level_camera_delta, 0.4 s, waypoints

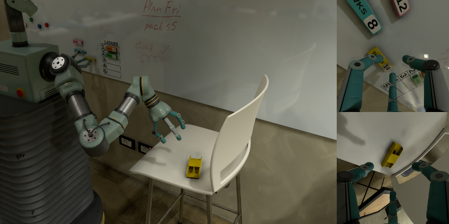R 26 660 1125, 55 82 -16, 81 -57 -14, 95, tips 0 -56 146, 48 28 146, -48 28 146. L -547 628 2075, 69 -16 70, -9 -99 -13, 50, tips 0 33 146, 28 -17 147, -29 -17 147. Base. Camera 1521, 0 44 90, 100 0 0

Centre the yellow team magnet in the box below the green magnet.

R500500500500500500501t500500500i500500500m500500500 L484509525500500500499t500500500i499501499m500500500 B500500500
